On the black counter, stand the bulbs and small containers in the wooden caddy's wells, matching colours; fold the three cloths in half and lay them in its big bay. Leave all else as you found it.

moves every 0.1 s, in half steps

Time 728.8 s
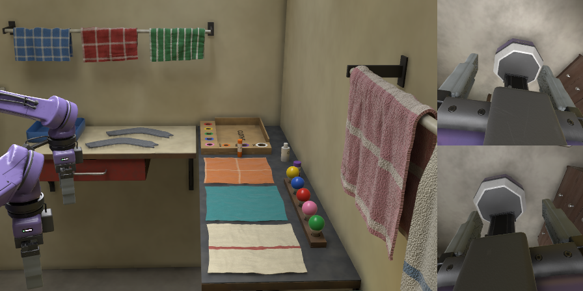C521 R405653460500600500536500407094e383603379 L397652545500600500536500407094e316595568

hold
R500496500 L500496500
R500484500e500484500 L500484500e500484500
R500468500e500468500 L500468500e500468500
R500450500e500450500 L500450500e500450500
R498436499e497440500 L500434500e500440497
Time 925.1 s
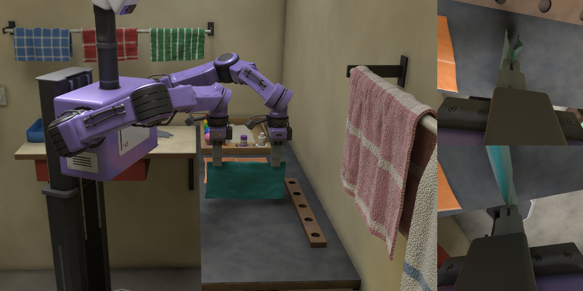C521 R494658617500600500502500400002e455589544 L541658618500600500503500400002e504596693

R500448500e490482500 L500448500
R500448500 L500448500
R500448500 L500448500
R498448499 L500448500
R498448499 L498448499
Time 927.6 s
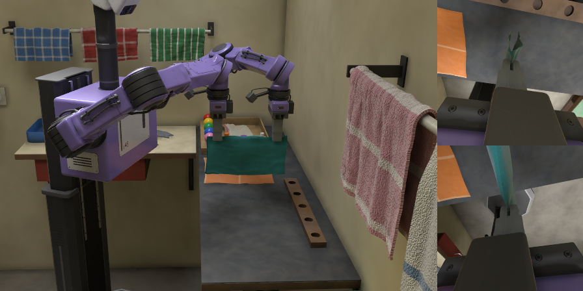C521 R494638618500600500503500400002e450580546 L541638619500600500504500400002e500587692

B506500526
B508500536
L502502504 B510500545
B512501553
R500500503 L499500504 B513501561
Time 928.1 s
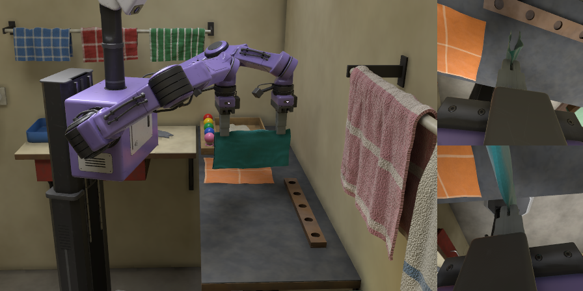C521 R500638631500600500518500402002e465580552 L546638639500600500519500402002e496587704

B515501567
R500500503500498500500 B516501573
R499500502 B517501578
B518501583
B519502586
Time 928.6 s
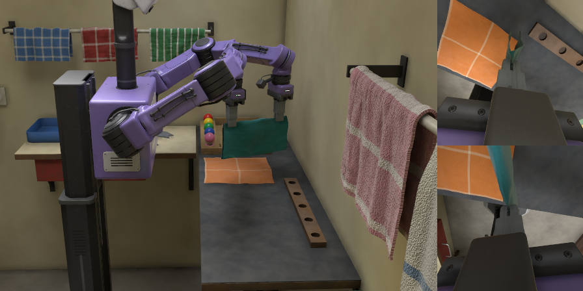C521 R506638656500600500544500410002e492580571 L548638677500600500544500410002e482587725

L499498502 B519502588
R499500502 B519502589
B519502587
B519502586
B518502583
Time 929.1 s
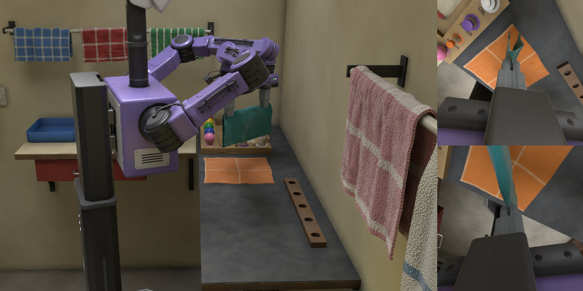C521 R504638687500600500569500428002e517580601 L537638719500600500569500428002e460587744

B518502580
B517501576
B515501570
B514501563
L500500497 B512501557
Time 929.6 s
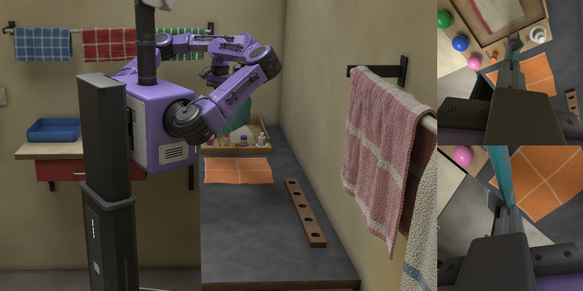C521 R495638710500600500585500447002e529580631 L520638749500600500585500447002e438587755

B511501548
R501500498 B508501540
B507501530
L502498497 B504501521
R501498496 B502501511
